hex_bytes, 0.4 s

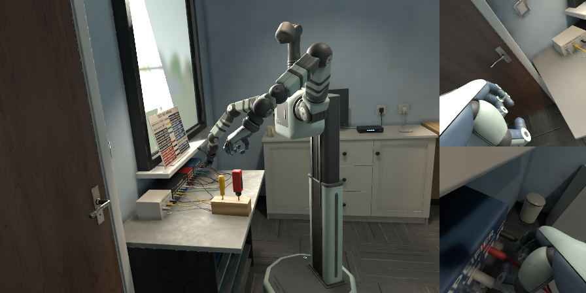R -165 693 2128, -53 85 -3, 29 21 93, 9, tips 14 24 91, 15 55 91, 5 36 62, -8 33 56. L 36 333 1140, -1 99 17, 100 0 7, 13, tips 14 -21 91, 14 -58 92, 6 -37 62, -8 -34 56. Base. Camera 739, -2 25 97, 100 8 0

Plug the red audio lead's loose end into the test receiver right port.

73E7F663D800800800E2F80080080080C7FA8088008008008008008008048007FF800800800D35800800800800800800800800800800800800800800800
